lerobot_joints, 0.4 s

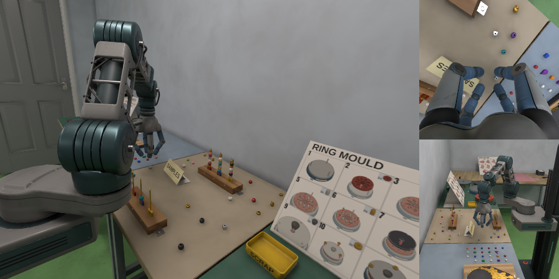R joints 46 -99 27 97 -1 57 -23, 422 202 109, -1 0 -100, 25 97 -1, 36, tips 0 -28 157, 28 0 158, 0 28 157, -28 0 158. Torso joints 571. Base. Camera 79 -560 442, 64 71 -31, 76 -65 7
{"j1.pos": 46.5, "j2.pos": -98.6, "j3.pos": 27.0, "j4.pos": 96.8, "j5.pos": -0.7, "j6.pos": 56.8, "j7.pos": -23.0, "grip.pos": 23, "thumb_x.pos": 0.0, "thumb_y.pos": -27.8, "thumb_z.pos": 157.2, "index_x.pos": 27.7, "index_y.pos": 0.0, "index_z.pos": 157.6, "middle_x.pos": 0.0, "middle_y.pos": 27.7, "middle_z.pos": 157.5, "ring_x.pos": -27.7, "ring_y.pos": 0.0, "ring_z.pos": 157.7, "t1.pos": 570.8, "forward.pos": 0.0, "left.pos": 0.0, "turn_left.pos": 0.0}

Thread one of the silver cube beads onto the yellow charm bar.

{"j1.pos": 38.7, "j2.pos": -92.3, "j3.pos": 38.0, "j4.pos": 89.8, "j5.pos": -0.2, "j6.pos": 52.1, "j7.pos": -31.1, "grip.pos": 23, "thumb_x.pos": 0.0, "thumb_y.pos": -27.7, "thumb_z.pos": 157.2, "index_x.pos": 27.8, "index_y.pos": 0.0, "index_z.pos": 157.6, "middle_x.pos": 0.0, "middle_y.pos": 27.8, "middle_z.pos": 157.5, "ring_x.pos": -28.3, "ring_y.pos": 0.0, "ring_z.pos": 157.6, "t1.pos": 570.9, "forward.pos": 0.0, "left.pos": 0.0, "turn_left.pos": 0.0}
